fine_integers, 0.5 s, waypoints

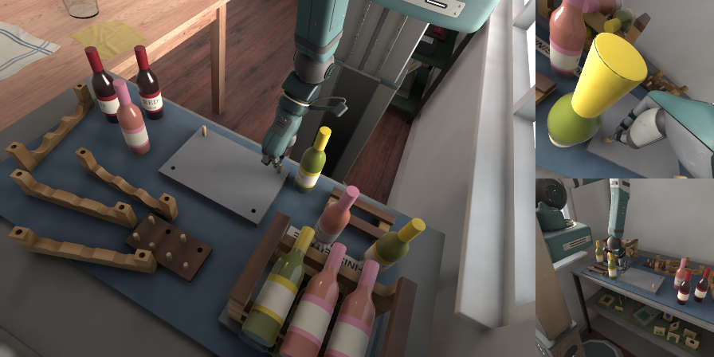R 408 -40 883, -16 2 -99, 98 -15 -16, 0, tips 15 40 124, 17 51 126, 6 43 68. Base. Camera 839 97 1427, -56 -19 -81, -49 86 13
40787,-3970,88292,-22877,-19625,1639,0,1516,3991,12429,1743,5105,12560,617,4350,6831,0,0,0

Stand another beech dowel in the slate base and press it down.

40737,-3955,87155,-22852,-19631,1620,0,1505,4338,12334,1758,4637,12390,615,4350,6947,-5,0,2
